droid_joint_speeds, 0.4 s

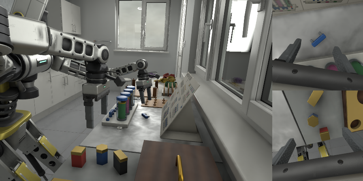R joints 129 58 -125 123 -74 79 -106, 360 -239 181, 0 0 -100, -30 -95 0, 110. L joints 63 20 -37 63 48 -99 -14, 603 203 107, 15 -12 -98, -60 -80 0, 75. Torso joints 326. Base. Camera 417 -829 420, 11 96 -24, 99 -11 3

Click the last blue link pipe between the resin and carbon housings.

[0.00, 0.00, 0.00, 0.00, 0.00, 0.00, 0.00, 0.00, 0.19, -0.17, -0.26, -0.40, 0.01, -0.18, -0.71, 0.32, 0.000, 0.000, 0.000, 0.000]
